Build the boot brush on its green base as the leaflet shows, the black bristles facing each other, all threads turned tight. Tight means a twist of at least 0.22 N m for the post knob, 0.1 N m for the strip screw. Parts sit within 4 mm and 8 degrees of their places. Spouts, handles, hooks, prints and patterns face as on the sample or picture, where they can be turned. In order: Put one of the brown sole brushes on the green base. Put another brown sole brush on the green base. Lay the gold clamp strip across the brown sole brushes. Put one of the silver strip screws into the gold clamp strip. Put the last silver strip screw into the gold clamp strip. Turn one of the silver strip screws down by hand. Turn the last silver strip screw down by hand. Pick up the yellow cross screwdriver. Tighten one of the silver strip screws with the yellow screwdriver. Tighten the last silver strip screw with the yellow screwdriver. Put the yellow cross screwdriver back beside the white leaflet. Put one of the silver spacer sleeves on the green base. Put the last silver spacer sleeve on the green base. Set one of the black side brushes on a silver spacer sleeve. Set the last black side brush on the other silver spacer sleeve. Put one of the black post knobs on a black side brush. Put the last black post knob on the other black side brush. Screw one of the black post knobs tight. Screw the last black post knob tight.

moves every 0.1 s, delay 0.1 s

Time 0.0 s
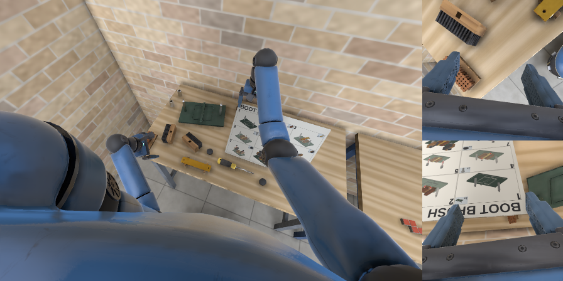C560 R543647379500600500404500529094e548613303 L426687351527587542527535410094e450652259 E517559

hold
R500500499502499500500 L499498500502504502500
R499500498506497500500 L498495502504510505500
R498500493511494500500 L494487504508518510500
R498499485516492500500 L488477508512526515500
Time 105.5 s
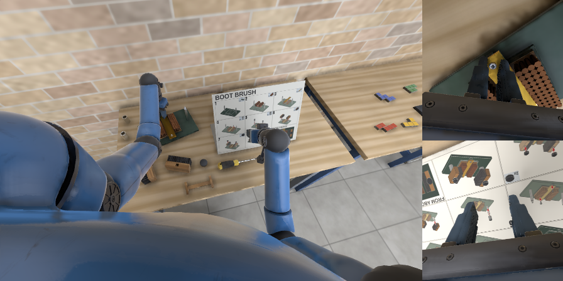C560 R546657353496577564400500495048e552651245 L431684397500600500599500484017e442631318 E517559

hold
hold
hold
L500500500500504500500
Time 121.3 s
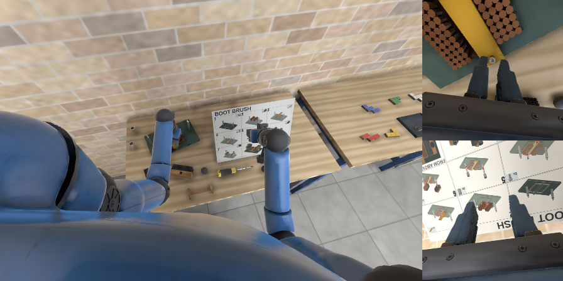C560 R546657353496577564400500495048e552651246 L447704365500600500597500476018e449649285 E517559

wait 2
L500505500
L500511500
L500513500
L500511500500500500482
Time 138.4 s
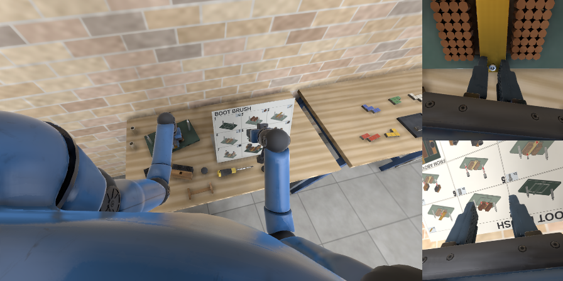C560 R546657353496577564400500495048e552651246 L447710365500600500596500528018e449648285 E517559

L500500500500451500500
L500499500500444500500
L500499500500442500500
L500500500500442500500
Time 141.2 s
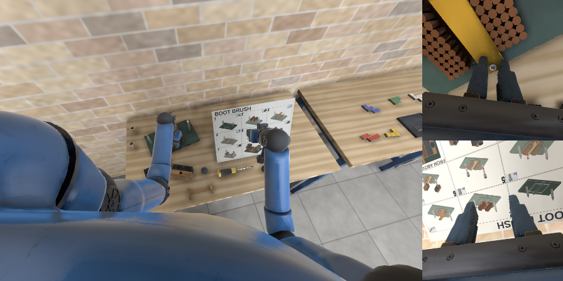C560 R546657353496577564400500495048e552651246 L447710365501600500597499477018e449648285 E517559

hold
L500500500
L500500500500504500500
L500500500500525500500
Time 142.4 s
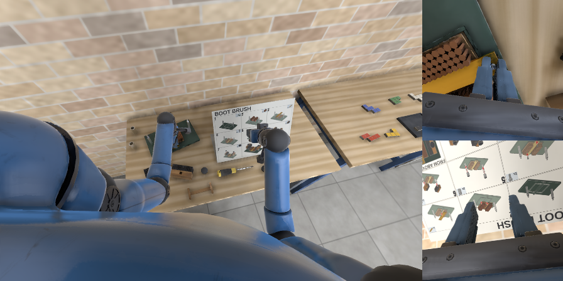C560 R546657353496577564400500495048e552651246 L447710365500600499464499407009e449648286 E517559

L500500500500558500500
L500500500500558500500
L500500500500558500500
L500500500500557500500
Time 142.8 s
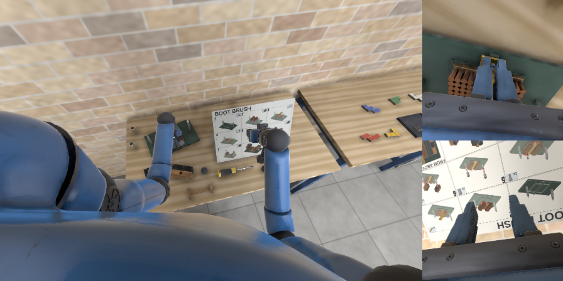C560 R546657353496577564400500495048e552651246 L447710365499600500405499469009e449648286 E517559

L500500500500557500500
L500500500500558500500
L500500500500558500500
L500500500500558500500
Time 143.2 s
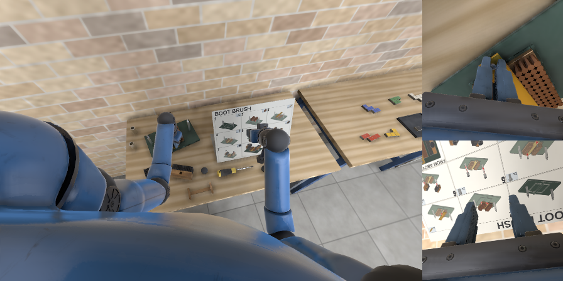C560 R546657353496577564400500495048e552651246 L447710365499600500416499554009e449648285 E517559

L500500500500557500500
L500500500500557500500
L500500500500558500500
L500500500500558500500
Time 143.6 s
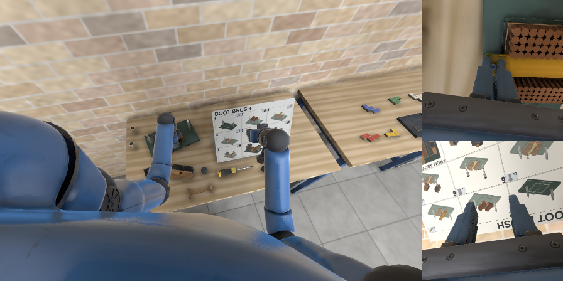C560 R546657353496577564400500495048e552651246 L447710365500600501488499599009e449649285 E517559

L500500500500558500500
L500500500500557500500
L500500500500557500500
L500500500500557500500
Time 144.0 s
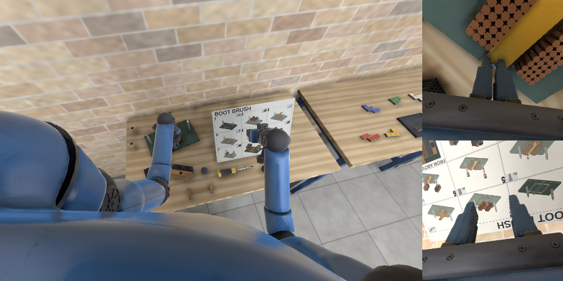C560 R546657353496577564400500495048e552651246 L447710365500600501561499579009e449649285 E517559

L500500500500554500510
L500500500500534500509
hold
hold
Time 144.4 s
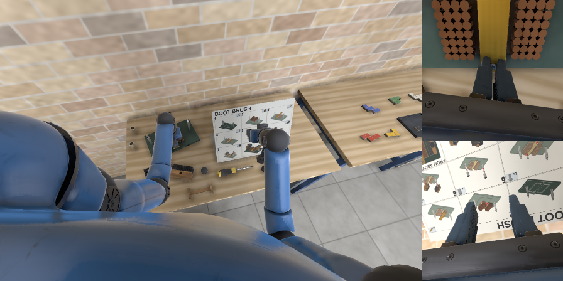C560 R546657353496577564400500495048e552651246 L447710365501600500596499528019e449648285 E517559

hold
L500500500
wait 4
L500500500500476500500
L500500500500451500500
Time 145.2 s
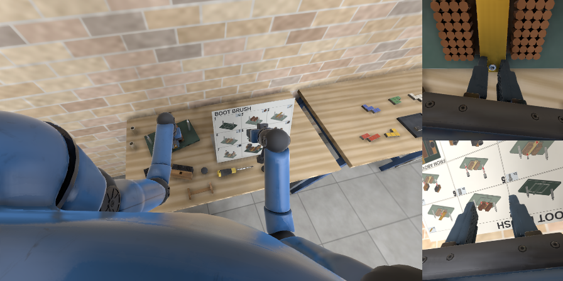C560 R546657353496577564400500495048e552651246 L447710365500600500594499533018e449648285 E517559

L500500499500443500500
L500499499500443500500
L500499500500442500500
L500500500500442500500
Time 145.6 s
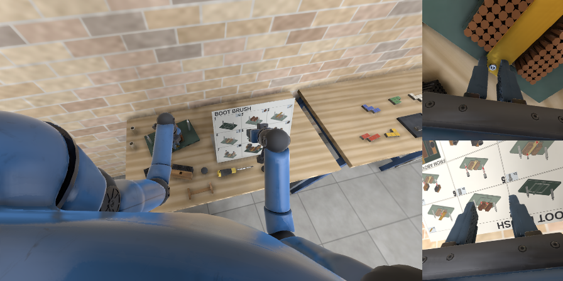C560 R546657353496577564400500495048e552651246 L447710365500600501536499593018e449649285 E517559

L500500500500443500500
L500499500499442500500
L500499500499442500500
L500500500500443500500
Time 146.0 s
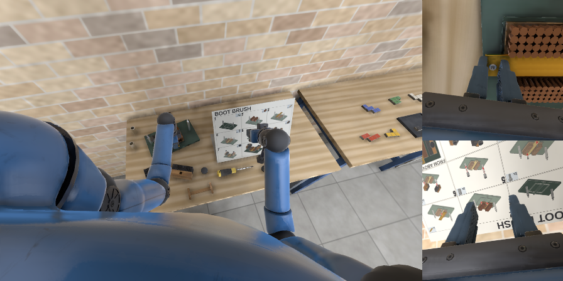C560 R546657353496577564400500495048e552651246 L447710365500600500450500586018e449648286 E517559

L500500499500443500500
L500499499500442500500
L500499500500443500500
L500500500500443500500
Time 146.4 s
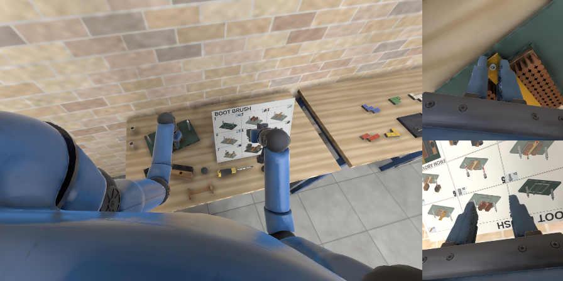C560 R546657353496577564400500495048e552651246 L447710365500600500404500527018e449648285 E517559

L500500500500442500500
L500500500500442500500
L500500500500443500500
L500499500500443500500
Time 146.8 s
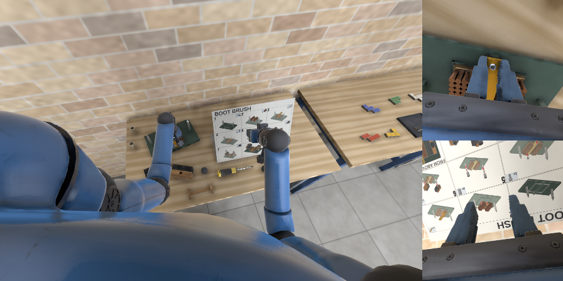C560 R546657353496577564400500495048e552651246 L447710365500600500425500434018e449648286 E517559

L500499500500443500500
L500499500500442500500
L500500499500442500500
L500500500500443500500
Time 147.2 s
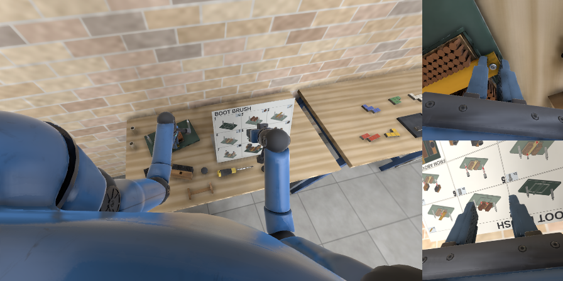C560 R546657353496577564400500495048e552651246 L447710365500600499504499400018e449648286 E517559

L500500500500443500500
L500499500500442500500
L500499500500442500500
L500500500500447500482
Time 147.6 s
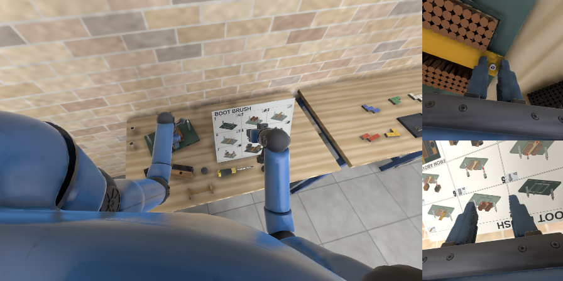C560 R546657353496577564400500495048e552651246 L447710365501600500573499431018e449648286 E517559

L500500499500467500500
L500500499500488500500
hold
hold
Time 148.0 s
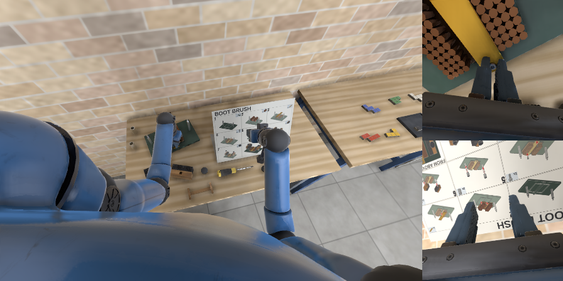C560 R546657353496577564400500495048e552651246 L447710365501600500597499477009e449648285 E517559

hold
L500500500500505500500
L500500500500525500500
L500500500500546500500
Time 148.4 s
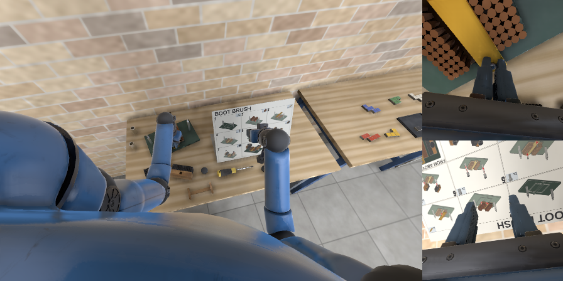C560 R546657353496577564400500495048e552651246 L447710365501600500592499460009e449648286 E517559

L500500500500555500500
L500500500500557500500
L500500500500558500500
L500500500500558500500
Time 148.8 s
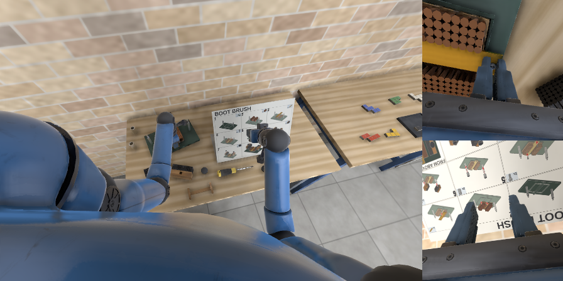C560 R546657353496577564400500495048e552651246 L447710365500600499530499404009e449648286 E517559

L500500500500558500500
L500500500500558500500
L500500500500557500500
L500500500500557500500
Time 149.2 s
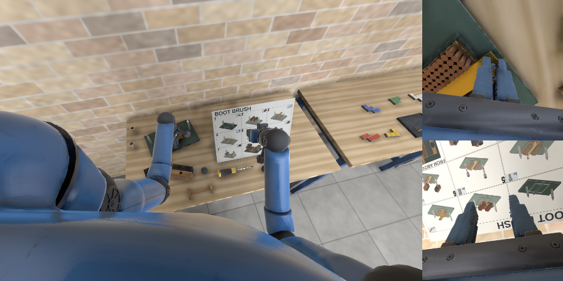C560 R546657353496577564400500495048e552651246 L447710365500600499445499417009e449648286 E517559

L500500500500558499500
L500500500500558499500
L500500500500558500500
L500500500500557500500
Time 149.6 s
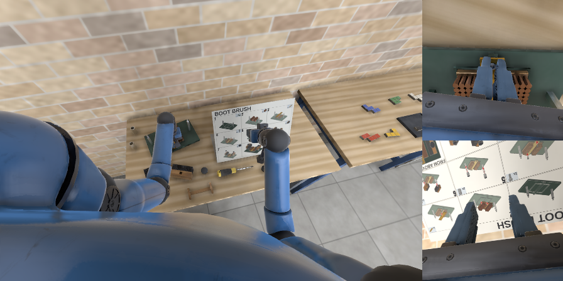C560 R546657353496577564400500495048e552651246 L447710365500600500400500491009e449648286 E517559

L500500500500557500500
L500500500500558500500
L500500500500558500500
L500500500500557500500
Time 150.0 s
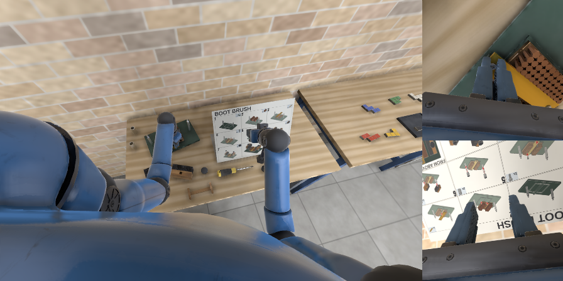C560 R546657353496577564400500495048e552651246 L447710365500600500422500563009e449648286 E517559

L500500500500557500500
L500500500500558500500
L500500500500558500500
L500500500500558500500
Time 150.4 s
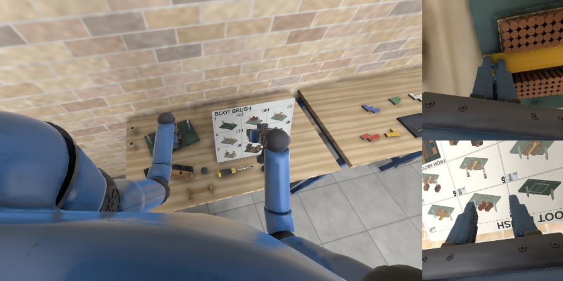C560 R546657353496577564400500495048e552651246 L447710365499600500500500600009e449648285 E517559

L500500500500557500500
L500500500500557500500
L500500500500558500500
L500500500500554500510
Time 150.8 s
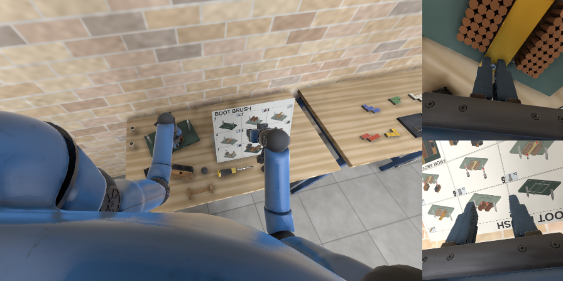C560 R546657353496577564400500495048e552651246 L447710365500600500577500564009e449649285 E517559

L500500500500533500509
L500500500500511500500
hold
hold
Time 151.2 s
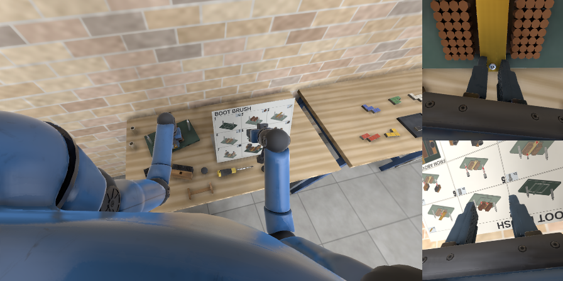C560 R546657353496577564400500495048e552651246 L447710365500600501596500528018e449649285 E517559

hold
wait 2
L500500500500477500500
L500500500500455500500
L500500500500448500500
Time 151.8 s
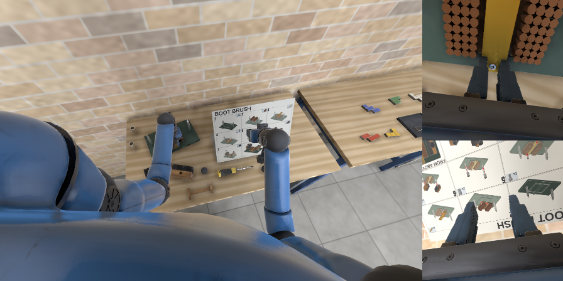C560 R546657353496577564400500495048e552651246 L447710365500600500581500559018e449649285 E517559

L500499500500447500500
L500499500500446500500
L500500500500446500500
L500500500500447500500
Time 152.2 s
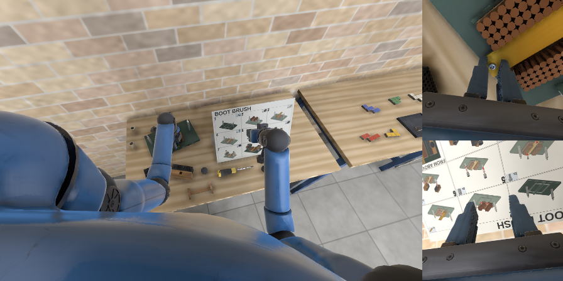C560 R546657353496577564400500495048e552651246 L447710365500600500512500599018e449648285 E517559

L500500500500447500500
L500500499500447500500
L500500499500447500500
L500499500500446500500
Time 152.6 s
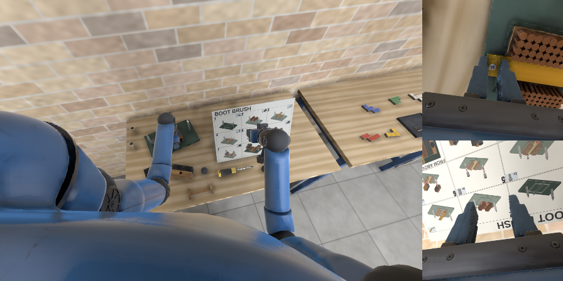C560 R546657353496577564400500495048e552651246 L447710365499600500436500577018e449648285 E517559

L500499500500447500500
L500500500500447500500
L500500500500447500500
L500500500500447500500
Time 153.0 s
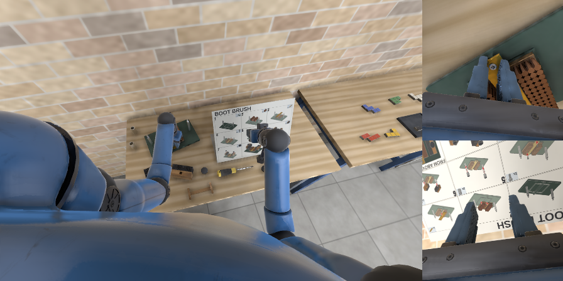C560 R546657353496577564400500495048e552651246 L447710365499600500401500516018e449648286 E517559

L500500499500447500500
L500500499500446500500
L500499500500446500500
L500499500500447500500
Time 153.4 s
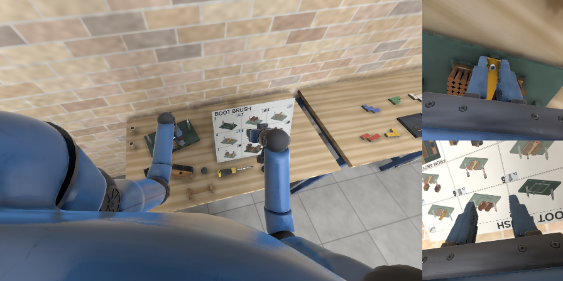C560 R546657353496577564400500495048e552651246 L447710365500600499428499431018e449648286 E517559

L500500500500451500482
L500500500500470500500
L500500500500489500500
hold
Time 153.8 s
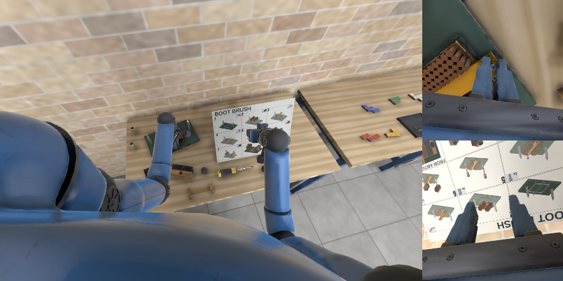C560 R546657353496577564400500495048e552651246 L447710365500600499468499405010e449648286 E517559

L500500500501504500500
L500500500500524500500
L500500500500545500500
L500500500500553500500
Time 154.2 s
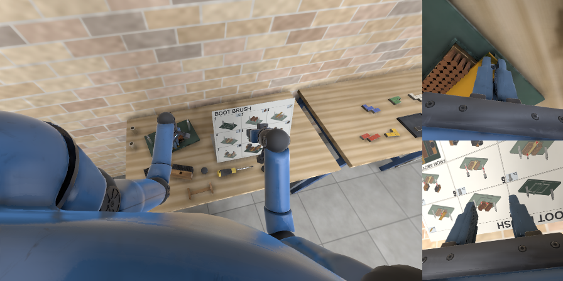C560 R546657353496577564400500495048e552651246 L447710365500600500437500422009e449648286 E517559

L500500500500554500500
L500500500500555500500
L500500500500555500500
L500500500500555500500
